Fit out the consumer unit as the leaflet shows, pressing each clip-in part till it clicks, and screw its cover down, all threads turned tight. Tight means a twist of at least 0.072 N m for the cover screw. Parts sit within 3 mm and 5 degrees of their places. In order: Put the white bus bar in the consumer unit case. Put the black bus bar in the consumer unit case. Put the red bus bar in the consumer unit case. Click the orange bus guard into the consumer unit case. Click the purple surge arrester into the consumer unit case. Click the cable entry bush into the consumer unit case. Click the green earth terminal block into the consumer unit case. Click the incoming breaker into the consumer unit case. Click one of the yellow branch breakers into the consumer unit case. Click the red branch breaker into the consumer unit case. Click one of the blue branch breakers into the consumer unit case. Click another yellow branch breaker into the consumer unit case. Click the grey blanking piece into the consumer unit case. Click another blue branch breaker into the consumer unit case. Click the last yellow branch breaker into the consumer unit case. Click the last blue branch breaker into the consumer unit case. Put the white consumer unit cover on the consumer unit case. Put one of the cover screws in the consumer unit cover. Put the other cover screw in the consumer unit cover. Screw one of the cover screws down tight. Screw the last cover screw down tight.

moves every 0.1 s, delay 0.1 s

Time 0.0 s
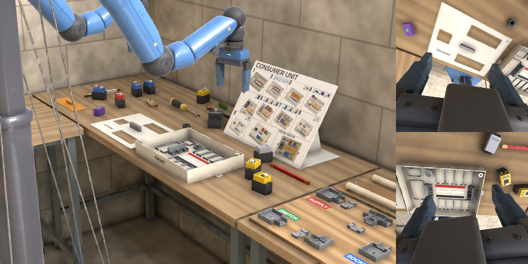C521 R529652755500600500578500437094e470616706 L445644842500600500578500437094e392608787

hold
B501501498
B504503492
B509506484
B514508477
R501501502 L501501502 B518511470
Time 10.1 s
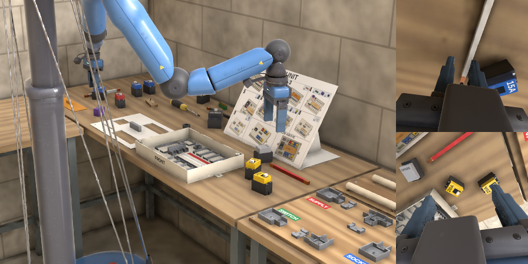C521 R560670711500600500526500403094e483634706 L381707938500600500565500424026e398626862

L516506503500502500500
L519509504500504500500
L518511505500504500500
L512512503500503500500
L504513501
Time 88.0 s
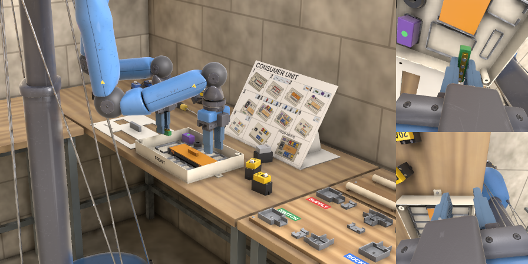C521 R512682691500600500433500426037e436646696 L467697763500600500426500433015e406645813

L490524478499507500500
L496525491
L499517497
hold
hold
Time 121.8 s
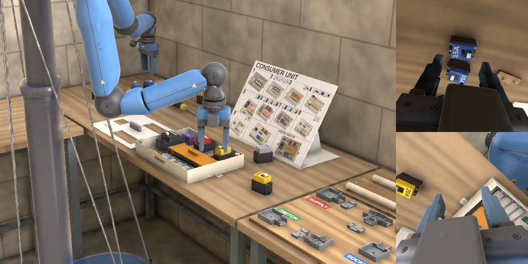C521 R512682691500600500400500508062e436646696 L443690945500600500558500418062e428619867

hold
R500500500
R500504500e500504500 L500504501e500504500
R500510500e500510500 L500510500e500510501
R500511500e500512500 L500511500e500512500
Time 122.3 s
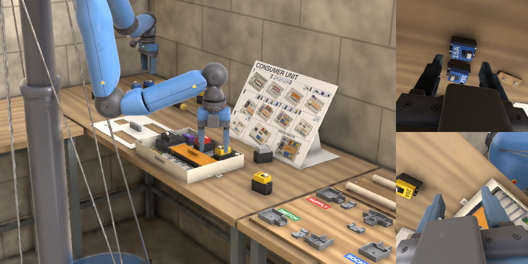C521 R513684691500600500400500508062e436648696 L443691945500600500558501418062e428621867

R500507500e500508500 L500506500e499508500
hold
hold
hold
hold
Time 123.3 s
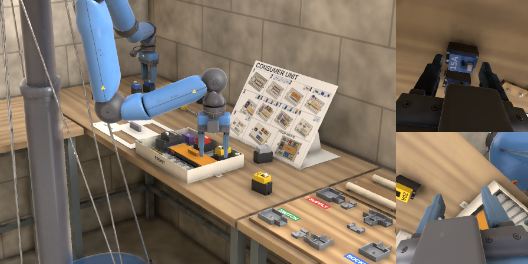C521 R513686691500600500400500508062e436650696 L443703945500600500559500419062e428620870

hold
hold
L500499499500500500460
L500500500500500500460
L500500500500500500460
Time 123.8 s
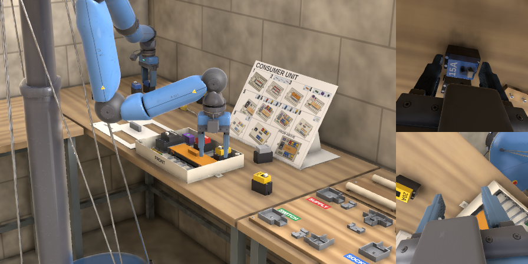C521 R513686691500600500400500508062e436650696 L443704945501600500559500419059e428620870

L500500500500500500460
L500500500500500500490
L500500500500500500490
L500500500500500500490
L500499500
L500497500
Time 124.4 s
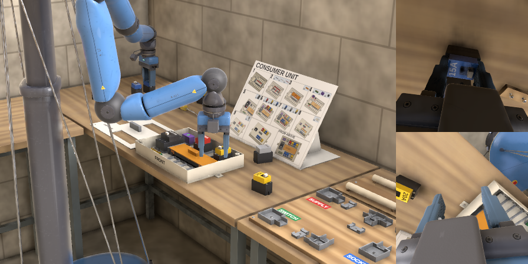C521 R513686691500600500400500508062e436650696 L443704945500600500559500419043e428620870

L500489500
L499483500
L499488499
hold
hold
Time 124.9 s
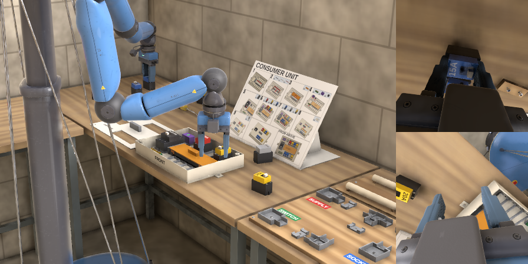C521 R513686691500600500400500508062e436650696 L443700945501600500559500419043e428623868

hold
hold
R500499500 L500498500
R500495499e500496500 L500494500e501494502
R500490499e500490500 L500490500e501488502
R500488500e500488500 L500488500e501487501
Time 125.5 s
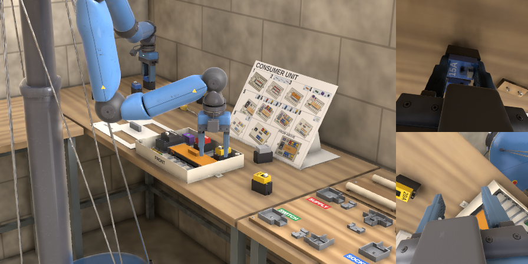C521 R513685691500600500400500508062e436647696 L443698945500600500559500419043e428620868

R499493500e500493500 L500493500e500492500
hold
hold
L500499500
hold
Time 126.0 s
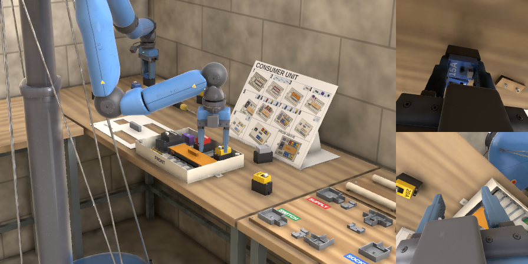C521 R512682691500600500400500508062e436646696 L443696945501600500559500419043e428618868

hold
L500489499
L500476497
L505473485500503500500
L511477469499507500500
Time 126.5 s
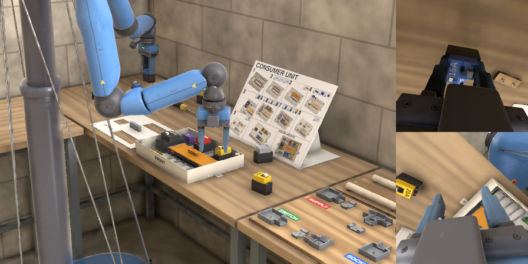C521 R512682691500600500400500508062e436646696 L444688942501600501557500418043e428623864

L516483455499509501500
L520491446500512501500
L522498441500514500500
L522501439499514500500
L521501439499514500500
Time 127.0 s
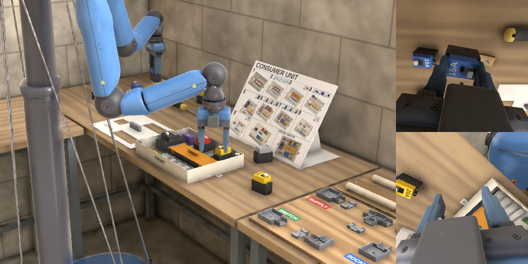C521 R513682691500600500400500508062e436646696 L455683913500600501537501407043e428638839

L521501439499514500500
L522501439499514500500
L522500439499514500500
L522500439499514500500
L522501439499514500500
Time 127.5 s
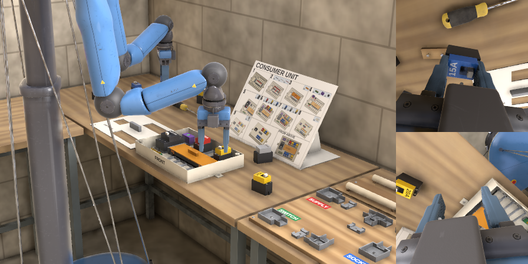C521 R512682691500600500400500508062e436646696 L467683880500600501512501401043e424645816

L521501439499514499500
L521501440499514499500
L522501439499514500500
L522500439499514500500
L522500440499514500500
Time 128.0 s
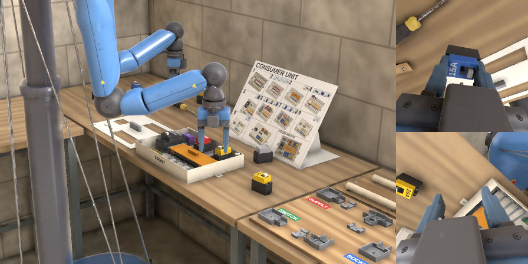C521 R512682691500600500400500508062e436646696 L479683847500600501485501401043e415646803

L522501440499514500500
L522501439499514500500
L522500439499514499500
L522500439499514499500
L522501439499514500500
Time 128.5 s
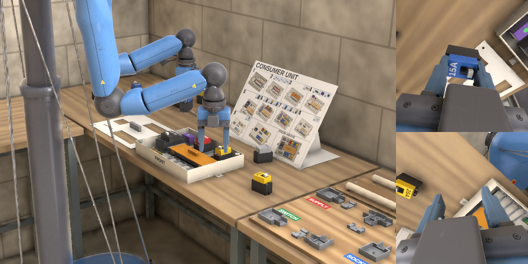C521 R512682691500600500400500508062e436646696 L491683814500600501460501408043e414646804

L522501439499514500500
L522500439499514500500
L523500438499514500500
L523500438499514500500
L522500438499515500500
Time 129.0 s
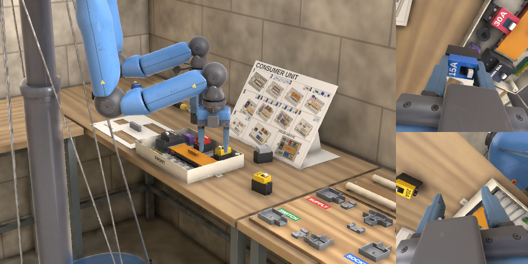C521 R512682691500600500400500508062e436646696 L503683780500600500437500422043e429645800

L522500439499514500500
L522502441499513500500
L520507445500512500500
L516515455500510499500
L509525473
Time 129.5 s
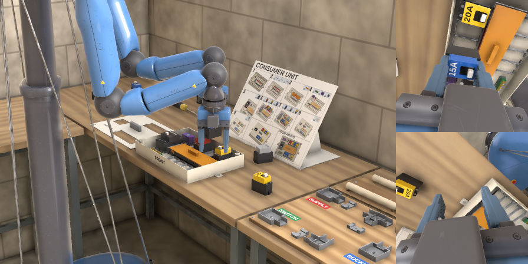C521 R513682691500600500400500508062e436646696 L514687750500600501421500439043e445640788

L504530488499502500500
L501529496
L500521499
L500510500
hold
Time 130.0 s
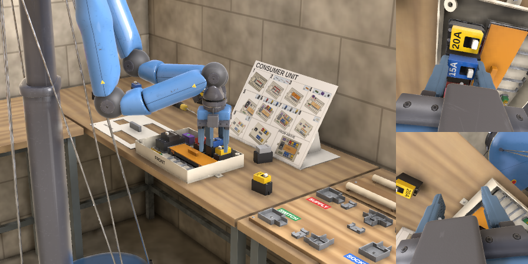C521 R512682691500600500400500508062e436646696 L515699747500600500420500440043e446639787

hold
L501501501498500502500
L502503501497500504500
L502505501
L501506500
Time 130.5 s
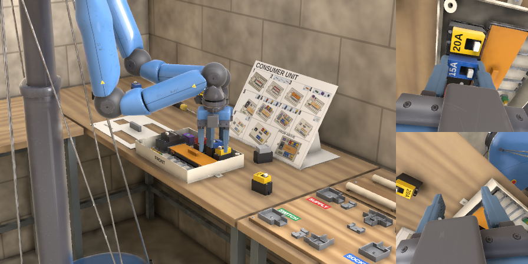C521 R512682691500600500400500508062e436646696 L516701748496600497420495441043e448638787

L500506500500500499500
L499506500501500498500
L498508499502500497500
L498512499502500497500
L499515500
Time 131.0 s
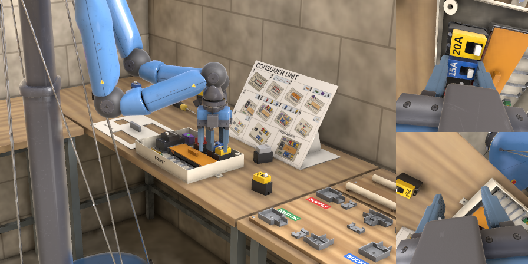C521 R512682691501600500400501508062e436645696 L516703747500600500420500440043e447639786

L499517500
L499517500
L499516500
L499512500
L499507500
L499502500
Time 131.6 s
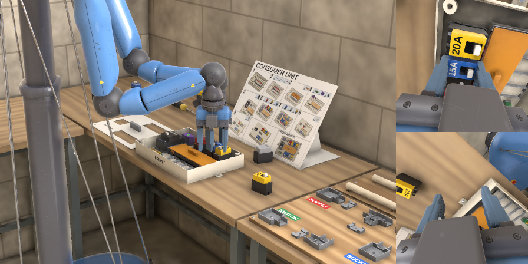C521 R512682691500600500400500508062e436646696 L516703747500600500420500440043e446639787

L499498500
hold
hold
hold
hold
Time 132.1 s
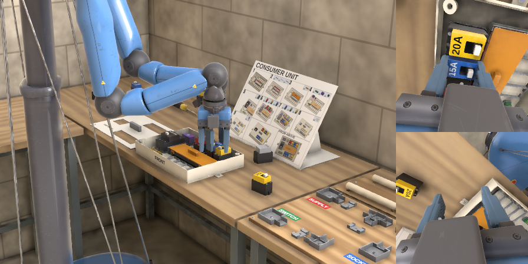C521 R513682691500600500400500508062e436646696 L516703747500600500420500440043e446639787

L499497500500500500519
hold
hold
hold
hold
